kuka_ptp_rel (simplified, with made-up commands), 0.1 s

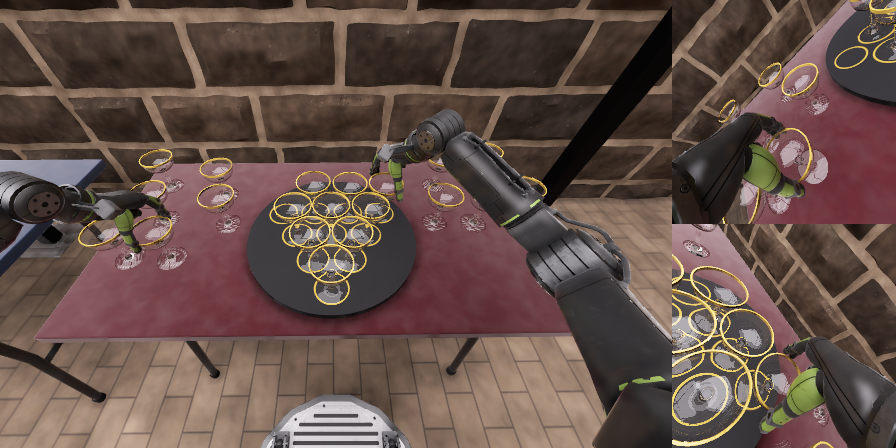R joints 64 26 -51 77 51 -71 11, 635 -131 111, 2 -1 -100, 90 43 2, 96, tips 15 -12 123, 23 105 124, 6 106 126, -10 41 63, -22 39 57. L joints 34 77 -34 101 73 -56 10, 486 425 93, 0 1 -100, -99 17 0, 82, tips 15 1 125, 24 -96 126, 6 -96 126, -10 -40 60, -21 -40 55. Torso joints 298. Base. Head 0 48. Camera 101 2 546, 67 0 -74, 0 -100 0

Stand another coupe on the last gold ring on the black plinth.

R: PTP_REL {A1 0.18, A2 0.02, A3 0.06, A4 0.08, A5 0.09, A6 -0.23, A7 0.03}
R: SET_ring({ring_x 0.0, ring_y -0.2, ring_z 1.0})
R: SET_little({little_x 0.1, little_y -0.1, little_z 1.0})
L: PTP_REL {A1 0.58, A2 0.15, A3 0.28, A4 0.21, A5 0.35, A6 -0.82, A7 0.00}
L: GRIP(67.1)
L: SET_little({little_x 0.3, little_y -0.2, little_z -1.0})
